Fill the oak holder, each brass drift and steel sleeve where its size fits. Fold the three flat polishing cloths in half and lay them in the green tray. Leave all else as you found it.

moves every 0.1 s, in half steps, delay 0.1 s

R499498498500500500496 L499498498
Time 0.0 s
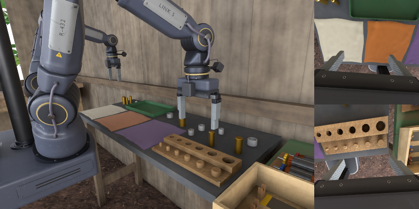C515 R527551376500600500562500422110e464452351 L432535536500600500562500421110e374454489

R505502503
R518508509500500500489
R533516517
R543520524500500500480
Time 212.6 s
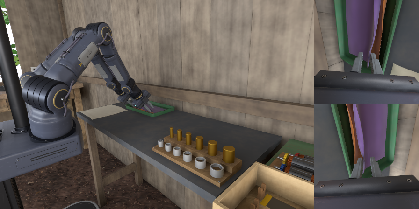C515 R486584527549576542558436550018e438475460 L456583562549577541441564451018e405473500

R489482491 L489482491
R484480487 L487478487
R483476486 L483476486
R483472486 L481472487
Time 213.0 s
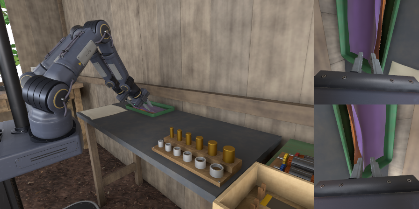C515 R484580525549576542558435550018e436472457 L454580561549577541441564451018e402470498

R482466484 L479466484
R477464482 L479462484
R477460482 L479460481
R477458482 L477458482
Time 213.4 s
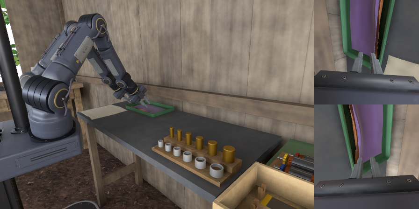C515 R480573522549576542558435550018e434465452 L450573558549577541441564451018e395463496

R480462485 L482462484
R485470489 L485470489
R492482491 L491482492
L496490495
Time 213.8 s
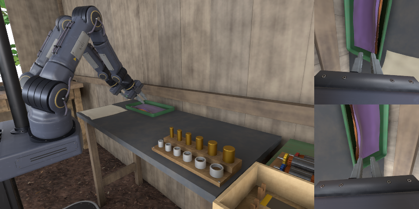C515 R477566520549576542558435550018e432461447 L447566555549577541441564451018e388458495

L499496498
hold
R499498498
hold
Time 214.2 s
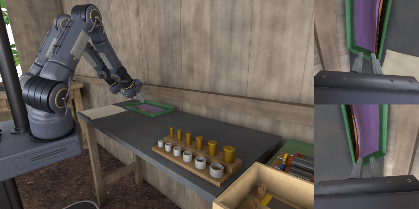C515 R477566520549576542558436550018e432461447 L447566555549577541441564451018e388457495

R497498500500500500504 L499498498500500500504
R490494503497500503500 L488496502497500503500
R480492507495502507509 L478492505494500505509
R465488511492502509500 L465490511492500509500
R455488512489500512504 L456488513489500512504
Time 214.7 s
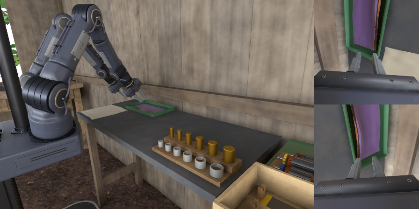C515 R473565521546580539561440551027e434461445 L443565556546580539439560448027e380455502

R448488515489500515500 L449486517489500515500
R446490516487500516505 L446486519489500515505
R444492518487500516500 L444490518487500516500
R443494516487500516504 L444492518487500516504
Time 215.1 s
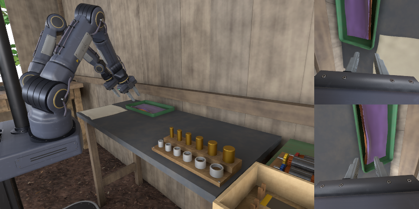C515 R462562525538587531567451556036e437462445 L432562560537587532433549444036e362454518

R443496516487500516500 L445496515487500516500
R445496515489500515505 L445498515486500514505
R443498516489500515500 L443498516487500513500
R443498516489500515504 L443498516489500515504
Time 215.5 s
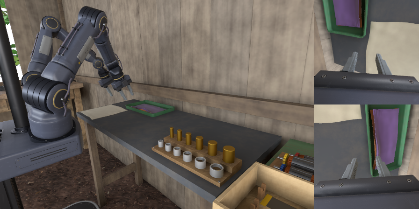C515 R450562528528593523571464560045e438465449 L420562564528593523429536440045e352455523

R443500516489500515500 L442500515489500515500
R442502515489500515505 L442504515489500515505
R435508515489500515500 L438508516489500515500
R433512517489500515500 L435510515489500515500
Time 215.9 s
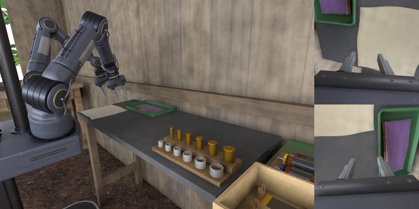C515 R438563532518597515574477563054e436469454 L408563567518597515426523437054e347455525

R435516515489500515500 L433514514487500513500
R436518514490500513500 L435518515487500513500
R441522513491500511500 L442522515490500513500
R446524514491500511500 L446524514492500512500
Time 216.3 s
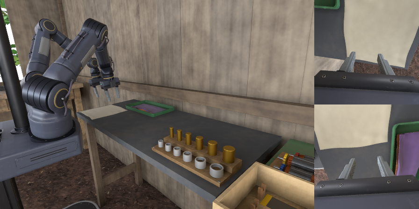C515 R424567535509599507576489564054e433474462 L395567571509599507424511436054e344457528

R456528513492500509500 L455528512493500511500
R466530513495500509500 L465530511494500508500
R475540511495500507500 L475540511495500507500
R484548508497500505500 L482546510497500505500
